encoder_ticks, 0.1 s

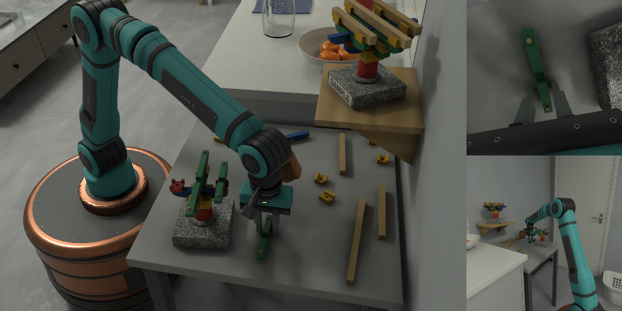R joints 36 20 90 0 70 -120, 691 -454 15, 0 0 -100, -100 10 0, 27. Base. Camera 762 -1138 805, -15 76 -64, 99 14 -7
2456,2270,3074,2049,2844,679,27,0,0,2048

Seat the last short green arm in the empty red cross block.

2455,2271,3074,2049,2844,679,0,0,0,2048
